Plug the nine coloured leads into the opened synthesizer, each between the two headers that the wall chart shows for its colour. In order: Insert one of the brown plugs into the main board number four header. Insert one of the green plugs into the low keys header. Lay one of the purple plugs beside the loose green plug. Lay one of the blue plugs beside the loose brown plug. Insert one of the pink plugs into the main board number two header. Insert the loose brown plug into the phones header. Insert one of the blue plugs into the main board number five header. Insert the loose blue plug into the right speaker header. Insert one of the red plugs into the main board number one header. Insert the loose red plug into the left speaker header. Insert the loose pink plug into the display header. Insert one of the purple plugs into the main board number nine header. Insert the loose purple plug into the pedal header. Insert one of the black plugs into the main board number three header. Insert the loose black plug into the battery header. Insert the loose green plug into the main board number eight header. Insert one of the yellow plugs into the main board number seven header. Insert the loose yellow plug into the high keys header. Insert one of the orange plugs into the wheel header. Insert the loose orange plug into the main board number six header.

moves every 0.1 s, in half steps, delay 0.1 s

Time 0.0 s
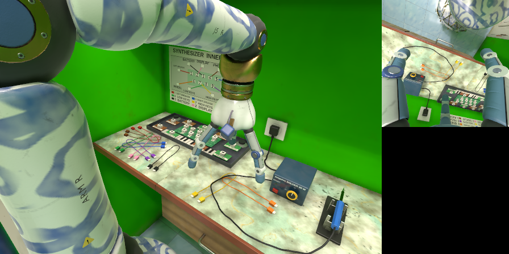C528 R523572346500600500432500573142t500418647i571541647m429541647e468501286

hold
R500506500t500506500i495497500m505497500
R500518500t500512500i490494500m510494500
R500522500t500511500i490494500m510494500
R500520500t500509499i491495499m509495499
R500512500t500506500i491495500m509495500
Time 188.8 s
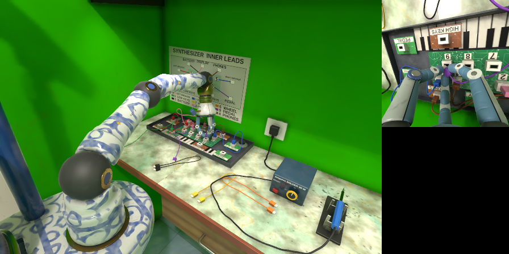C528 R524625465509594467475534591011t500489645i514506647m487506646e464564425

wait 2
Rt500505497i482494490m516495491
hold
Ri481494490
Ri481494489m517495490
R501498498504502500500t500506497i480494489m518495490
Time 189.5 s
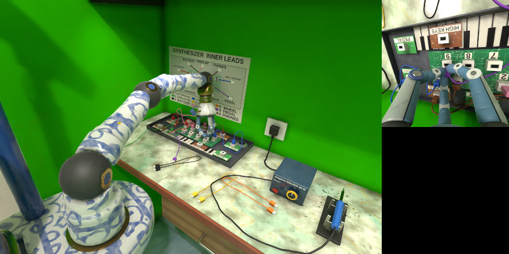C528 R524625465510594467475534591006t500493643i513504646m488503645e464564425

R501494498511508500500
R500492496516514498500e470472499
R500490494521516495500
R500490494526518495500
R500490494528522494500t500505497i479494488m518496490
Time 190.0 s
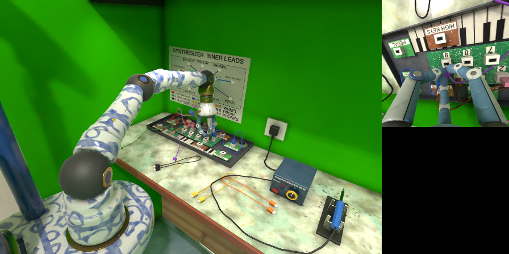C528 R524624465509597480485522597006t500493643i513504646m488504645e458558424

R498492495528522494500
R496492494528522494500
R497494492528522494500
R497498492528522494500i479495488
R497498492528522494500m519496490e466468483
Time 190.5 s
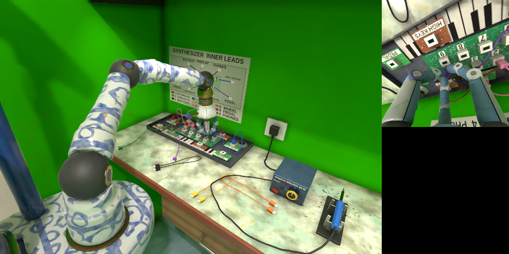C528 R524622463513599504506495600006t500493643i513504646m488504645e448545420

R497498492528524494500
R496500494528524494500
R496500494528522494500t500504498i478495488
R495502492528522494500
R495502492528522494500m519496489
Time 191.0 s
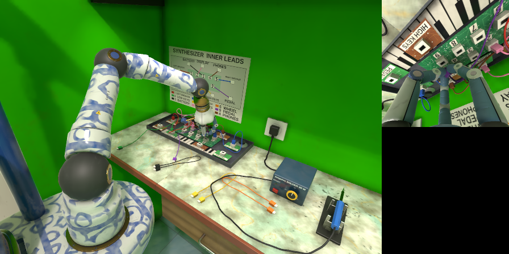C528 R523622463521594527526468591006t500493643i513504646m489504645e440537415

R494500493528522494500
R496500494530522494500e489470474
R494502493530522494500
R494502493527522496500i477495487
R496502494523520496500
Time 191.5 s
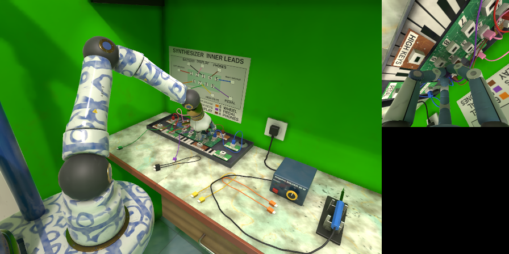C528 R522623461534582545541444572006t500493643i513504646m489504645e437528408

R496502494519516496500m520496489
R497502497514510497500t500503498i478496487
R499500497510508497500
R501500498505504498500t500503499
Rm519496489
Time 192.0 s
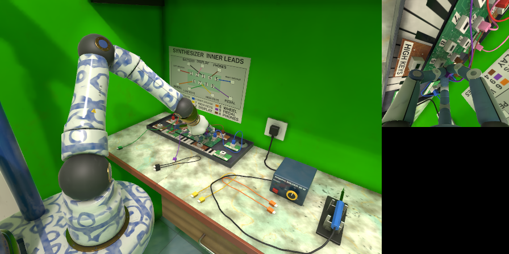C528 R521623460542575552547433558006t500493643i513504646m489504645e435526406

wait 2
Rm520496489
hold
Rt500502499
Ri477496487
hold
Rm520497489
hold
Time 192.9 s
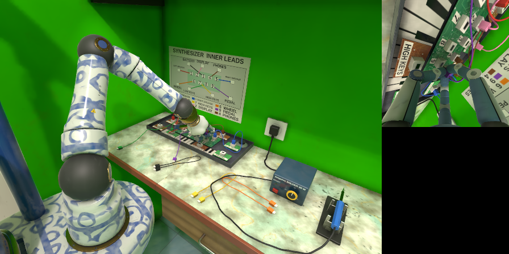C528 R521623460542574552546433558006t500493643i513505646m488504645e434527407

R496504500495500502500
R493506502490502503500
R497506503
R502506501
R504508501t500501499
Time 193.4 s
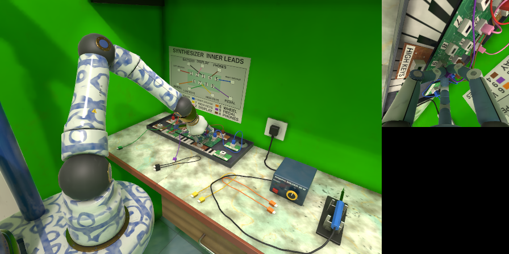C528 R520625461541577549548436560006t500493643i513505646m488505645e435526406

R502508501
R500510500t500506497i482491489m517492490
R500510500
R500510500
Rt500504498i481491489
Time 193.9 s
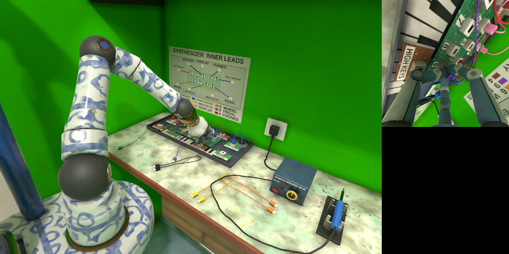C528 R521626461542577549548436560005t500495642i512505646m488505645e435527407

hold
hold
R499512502t500506496i477489485m522491486
R499518502t500507495i477489484m522490485
Rt500507496i476489484
Rm522490486
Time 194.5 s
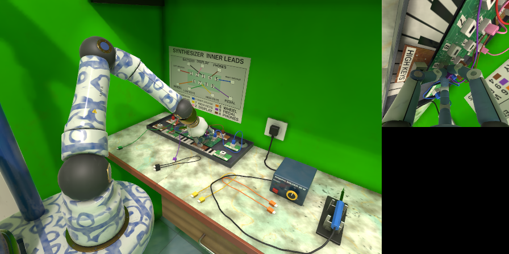C528 R521627461542577549548436560005t500495642i512505646m488505645e435528408

Rt500506497
hold
Rt500504497i481492488m517492490
R500506500t500501499i493497497m506497497
R500500500500500500500t500499500i501500500m499500500
Rt500499500i501500500m499500500
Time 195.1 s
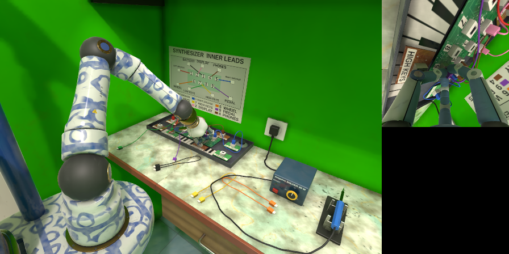C528 R521627461542577549548436560005t500496641i513505646m488505645e435528408

Rt500498501i501501500m499501500
Rt500497501i501501500m499501500
Rt500495501i502502500m498502500
Rt500495501m498502500
Rt500494501
Rm501500500
R498500499t500494502
R493492491
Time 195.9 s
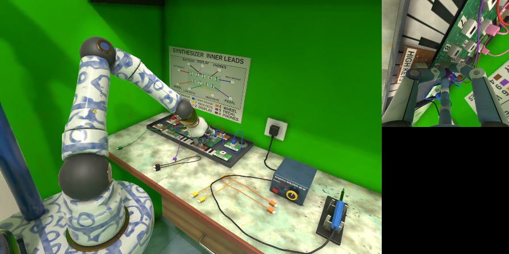C528 R521627461542577549548436560013t500492640i517508646m485507645e435528408

R488482482t500495503
R487470472t500500501
R491464467t500498502i500501500m499501501
R494456476494498504500t500495503m498502501
R493446491485496505500t500494503i501502500m497502501
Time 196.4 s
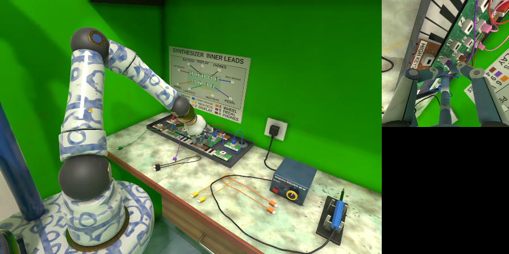C528 R518620454541577549548436560016t500487643i517508646m485507645e433522401

R490436494477494508500t500495502m498502501e477484476
R483436489467492513500e446514511
R474454484459490516500t500498501e452530531
R471474480457490518500
R467490479456490519500m499500500
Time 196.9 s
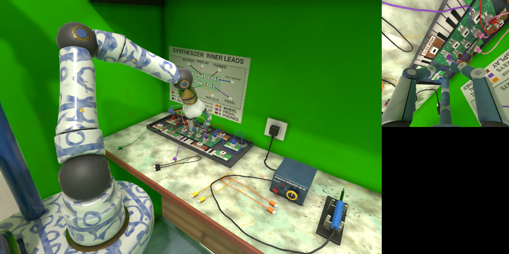C528 R513606451529591529548460578024t500480646i518510646m483510646e428519397

R463500479455488521500
R462506481455488521500
R462510481457488522500t500502500i498499500m501500500
R460512480457488522500t500504498i495498498m505497498
R462516481457488522500t500501500i499499500m501500500e516542543
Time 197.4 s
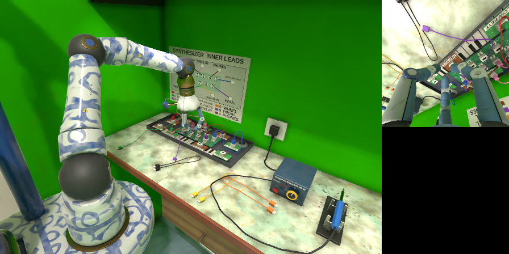C528 R502607444510599493543502590023t500481647i517510646m483510646e428527405

R462520483457488522500t500505498i495497497m506497497e519548546
R465524484457488522500t500499501i501501501m499501501e522550543
R469530486461490523500i501501501e527552541
R475536488463490522500
R486542492469492520500
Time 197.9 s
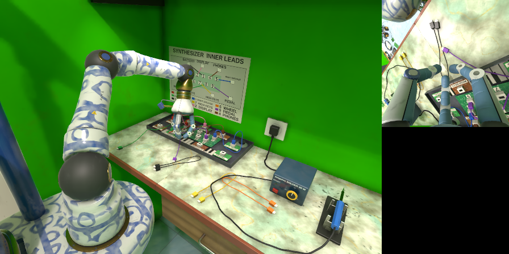C528 R493613439494590457529543586019t500482646i515509646m485509646e433538416

R493544497476494517500
R498536499484496513500
R500524500490498509500
hold
R500504500
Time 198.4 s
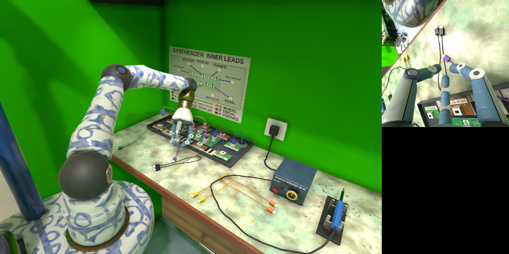C528 R491621438486580442519560578020t500482647i515509646m484509646e440550423

hold
hold
R500498500
hold
hold
hold
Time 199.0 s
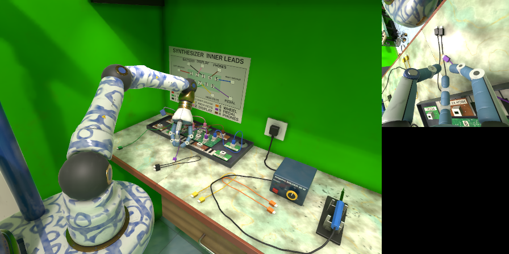C528 R491621438485580442519560578020t500482647i515509646m484509646e440550423

R497506492496498500500
R492514482489498502500
R489522474484496502500
R488526470481496504500
R489526474481496504500e492534514
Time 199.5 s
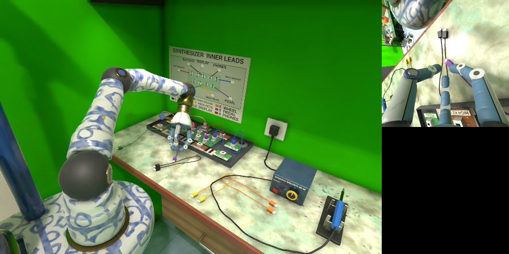C528 R489625433486575435516567573020t500482647i515509646m484509646e439552424

R491526479483498504500
R494522487486498503500
R499516491491498501500
R500512496
R501510498
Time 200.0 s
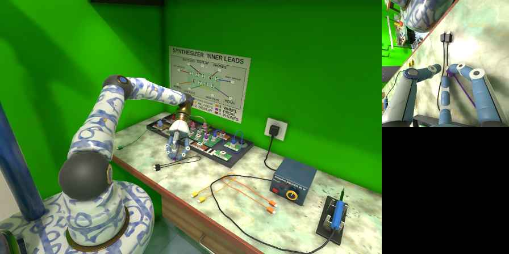C528 R488630429486566426513575564020t500482647i515509646m484509646e438560427

R500508500
R500506500
R500504500
hold
hold
R500496500m500502501
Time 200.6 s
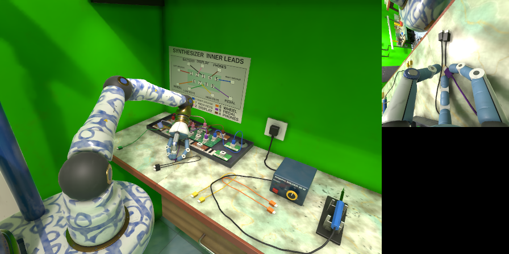C528 R488632429486566426513575564020t500482647i516508646m484508646e439561427

R500492500i501502501m500503501
R499492502499504502500
R500496504499506502500t500503500i498499500m503499500
R501506503500504500500t500505500i496497500m505496500
R500514500t500505500i495497500
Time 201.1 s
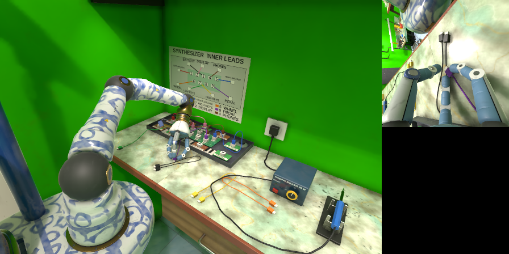C528 R488631430483566426515576564019t500483647i515509647m486509647e440560427

R500512500t500502500i499500500m501499499
R500508500t500504498i493498497m507497497
Rt500509496i487496494m513495494
R501504498t500513493i482493490m519492489
Ri482493490m519493489
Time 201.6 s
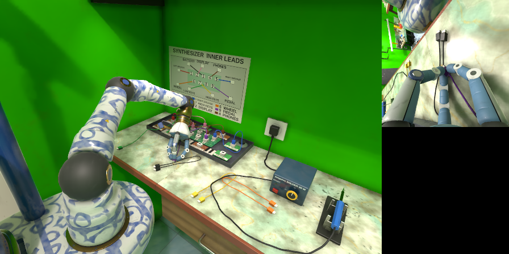C528 R488633430483566426515575564006t500493644i513503646m488502646e440561427

Rt500505497i482495491m518495490
Ri482495490m518495490
Ri481495490
Rm519495490
hold
R500496500t500505497m519495489
R500482500503502497500i480495489m520494489
R501466498509502493500
R504442495518504488500e470442478
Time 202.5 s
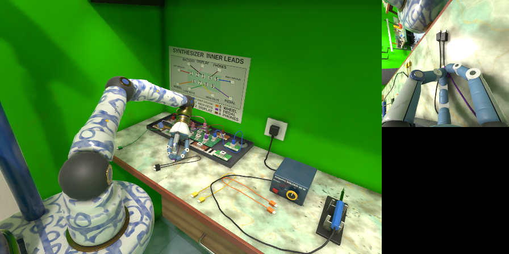C528 R488631430483566427516575565004t500495642i513502645m488502646e440560427

R511426494526504482500m520495488e464424467
R531432482534506479500e471418459
R554450472539508477500i479495488e481422454
R569468465542508475500e494430455
R580482460540508475500e502438456
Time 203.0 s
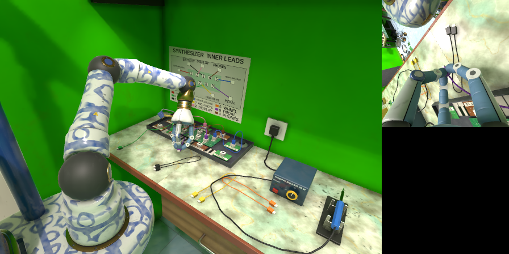C528 R494617427493585448530551580004t500495642i513502645m489501645e433541418

R584492460542510475500e511446459
R585494462542510475500
R582490470542508475500m521495488
R577482483544508476500t500504498
R566468506544510476500m521496488
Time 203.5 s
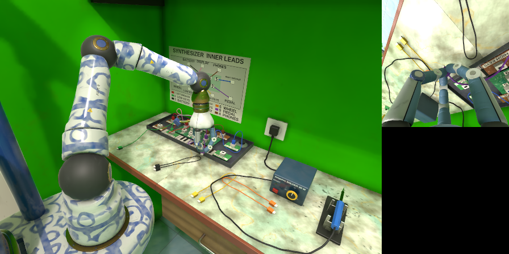C528 R517614418510598484545510589004t500495642i513502645m489501645e437526406

R557458531544510476500e510462452
R553462551545510479500i478496488e515470461
R551478563548510482500e526476467
R541514554547508484500i479496488e539478466
R528548539544506485500e553480463
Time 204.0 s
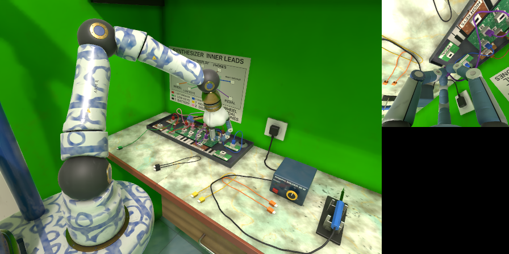C528 R533606427528593523551466579004t500495642i513502645m489502645e442516395

R514564518537506487500e561484464
R503564503528506489500e554494478
R499550497520504493500e537506497
R501534498512502496500e522510511
R500518500i478496488
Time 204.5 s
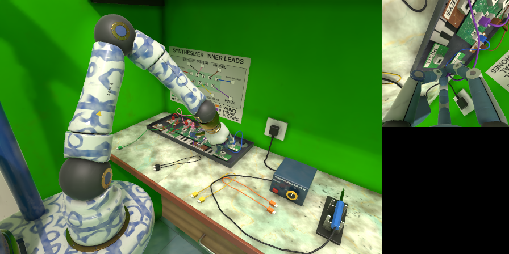C528 R537620433539579547550439562004t500495642i513502645m489502645e455514389

R500504500503500499500m521497488
hold
hold
hold
R500500500t500503499m522497488
hold
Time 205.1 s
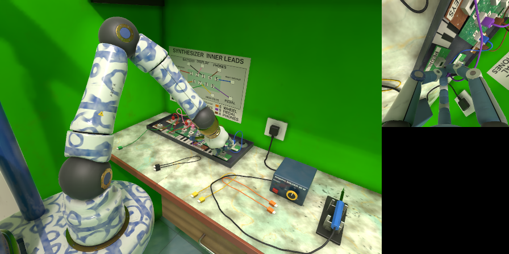C528 R537622433540578549549437560003t500496642i512503645m488502646e456515390

hold
R497504501497500501500
R496510500496500500500
R497510501
R501508503
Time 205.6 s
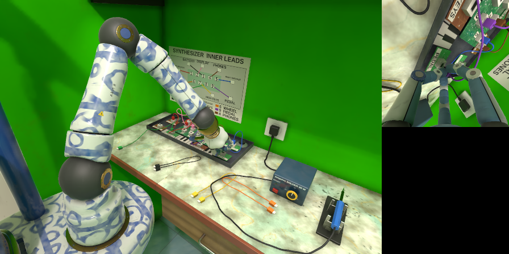C528 R537623433540578548549438561003t500496643i513503645m489502646e456516391

R504506501i478496487
R502508501i478496488
R500510500
R499512502t500501499
R501512503
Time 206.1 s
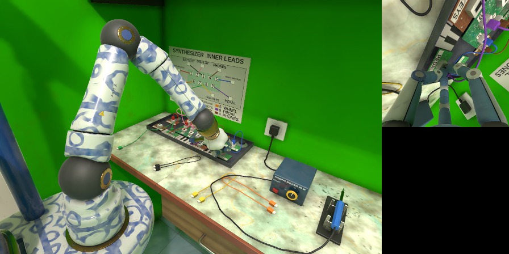C528 R537625433540578548549438561003t500497642i512504645m489503646e457517393

hold
Ri478495487
hold
Rt500502499i475493484m525494484
R501514503t500504499i473492483m527493483
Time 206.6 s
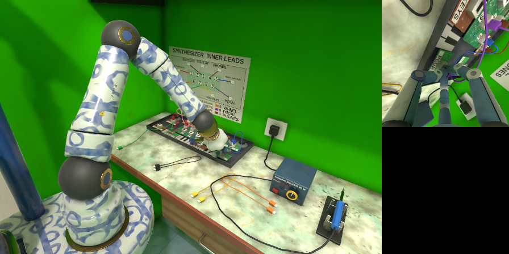C528 R537625433540578548549438561003t500497642i512504645m489503646e457517393

R501518503t500504498i473493483
hold
R503510503t500507495i477490486m524489485
hold
Ri477490485
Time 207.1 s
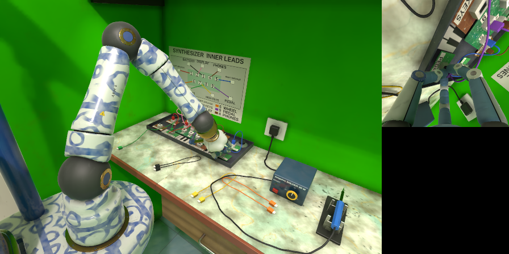C528 R537627433540578548549438561002t500498641i512503645m489503645e457518394

Rt500505497i482493490m518492489
R502504501t500502499i493497497m507497497
R500500500500500500500t500499500i500501500m500501500
Rt500498500i501501500m499501500
Rt500498500i501501500m499501500
Rt500497500i501501500m499501500
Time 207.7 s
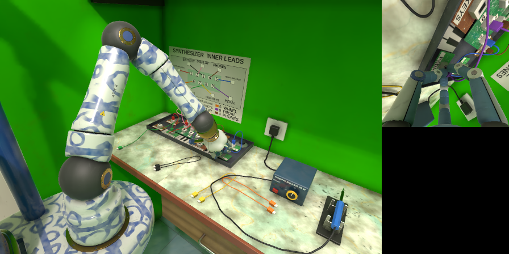C528 R537626433540578548549438561006t500496641i514504645m487504646e457518394

Rt500492502i504503500m496503500
Rt500489503i505506500m495505500
Rt500489504i503505501m497505501
Rt500487505i500503501
R499498497t500494503
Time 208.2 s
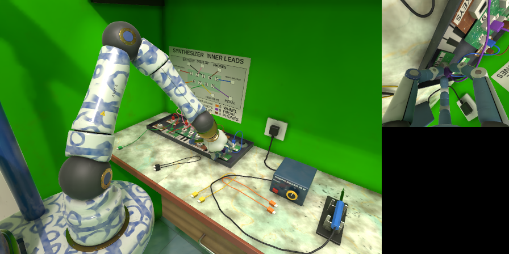C528 R537627433540578548549438561020t500486644i519509646m483508646e457518394

R493490491
R486480480
R487472472
R493464469
R496456481496500505500
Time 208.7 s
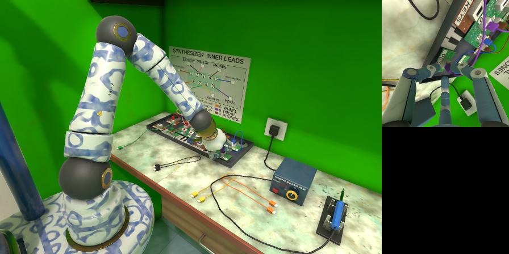C528 R535623429540578548549438561025t500480647i518510646m482510647e455514389

R498448495492500510500
R497436503488502515500e470484473
R490430503484502519500e454496502
R470440501476504523500
R449458498470506529500
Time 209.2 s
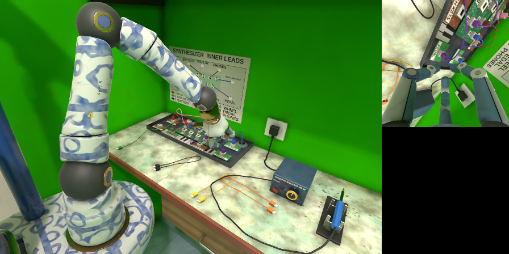C528 R532608427532585541555448565025t500480647i517510646m482510647e449508379

R432480497468506533500
R424496496465506534500
R420506495465506534500
R415514497465506534500t500501500m501500500e482530553
R413520497467504536500t500503499i498499499m503499499e485532554
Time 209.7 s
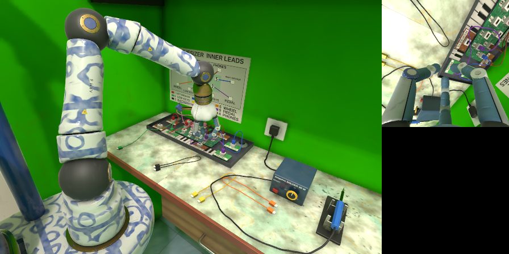C528 R514603425508599513569485571024t500480647i517510646m482510647e439512387

R415524497467504536500t500507497i492496497m508496496
R417526498467506536500t500502499i498499499m503498499
R419528499465506534500t500499501i501500501m499501501
R426532497467504535500
R437538497468504533500t500498501
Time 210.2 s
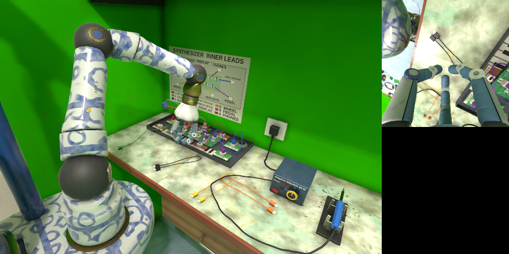C528 R491609423478596483570528565016t500484646i514508645m487508645e437520400

R458544499472504528500
R476548501478504524500e524558554
R491542501485504518500
R498530499489502511500
R500516500495502507500
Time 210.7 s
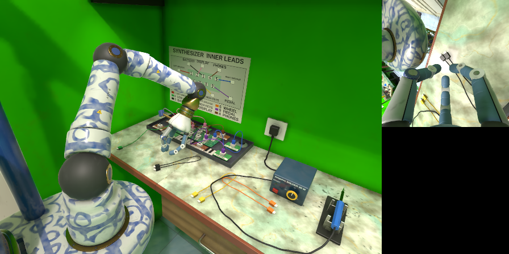C528 R481619423456582463563557553020t500482647i516509646m485509646e442534413

hold
R500500500500500500500
hold
hold
hold
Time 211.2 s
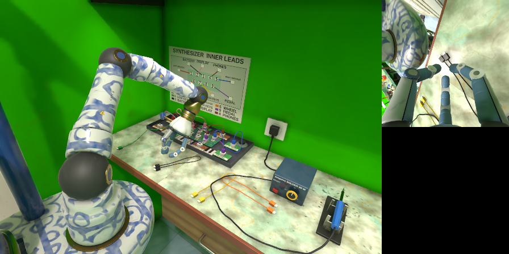C528 R481621423454580462561560551020t500482647i516509646m485509646e444536415

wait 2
R490506494497494503500
R480514490494486504500
R471522487493480508500
R465526484490476509500
R469528486490478509500
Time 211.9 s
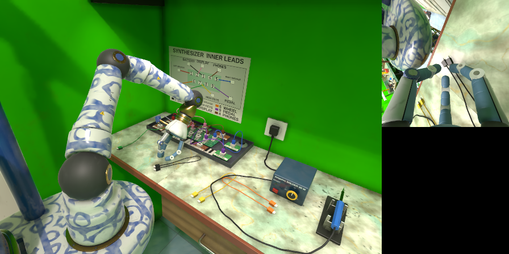C528 R476625420455576453553565555020t500482647i516509646m485509646e442537416

R476526491493480508500
R486520492493486506500
R493514497494490504500
R495510502
R495506507500500500500
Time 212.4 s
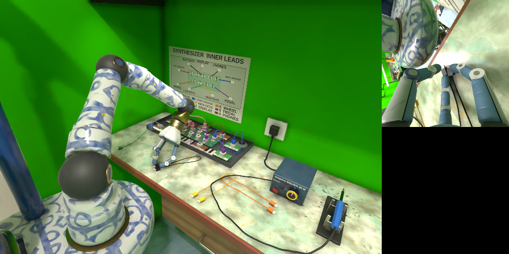C528 R471630418458570442541572557020t500482647i516509646m485509646e439542419

R496504509500514500500e503508503
R498502510500528500500e514508503
R498500510500534500500e519502501
R497498507502536501500e520498499
R497498507502536501500
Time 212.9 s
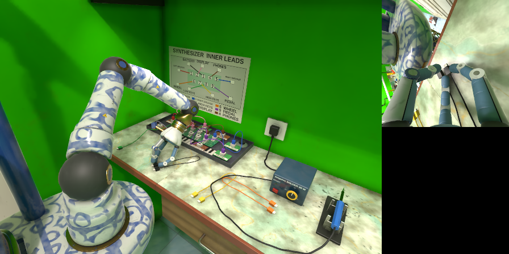C528 R470631421448570451551571548021t500482647i516509646m485509646e441544420

R497498507500536500500
R497498507500534500500
R497500507500532500500
R499506502500520500500
R501508498
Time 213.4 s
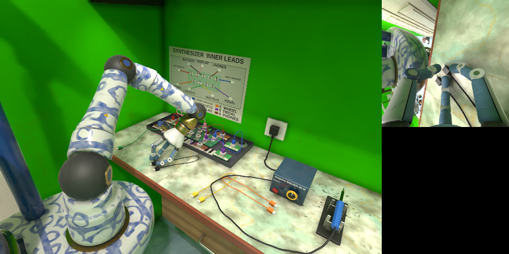C528 R469631423436570469563571530021t500482647i516509646m485509646e445542419

R501506498
hold
Rm499501501
R498500499500500500500i500502501
Rm498502501
R500496500
R498494499499500502500
R495494496497502507500
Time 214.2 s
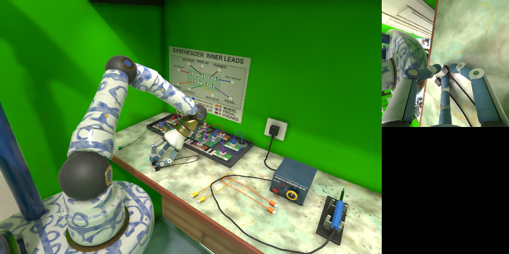C528 R469632423435570470564571529021t500482647i516509647m484509647e446542419

R492496493496504511500t500503500i497498500m503499500
R495506496t500505500i495497500m505497500
R499514497499502504500t500505500
R498512499t500501500i498499499m501499499
R500508500t500503498i494498497m505499497e495510507
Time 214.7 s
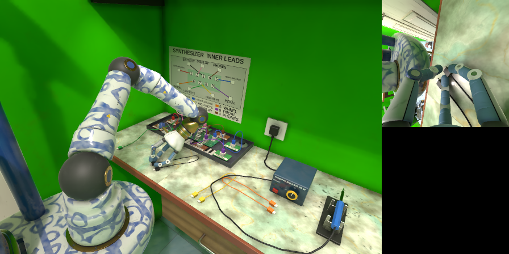C528 R468632422431566470560576526014t500486647i513506647m486506647e449544419

Rt500507496i488496494m511496494
Rt500513493i481492489m518493490
Rm518494491
Rt500506497
hold
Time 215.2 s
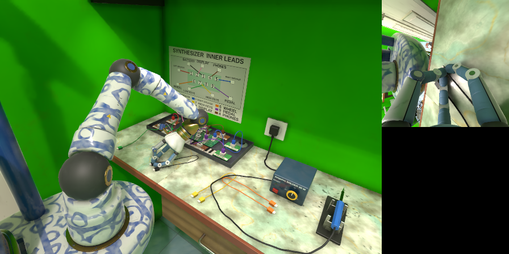C528 R468633422430565470560576526004t500495642i512502645m487502645e448545420

hold
R498482499504498495500t500505497i481494489m518495490
R500462500510498491500m519494490
R501442503517496485500
R508430514521494478500
R520436538526492471500e460442453
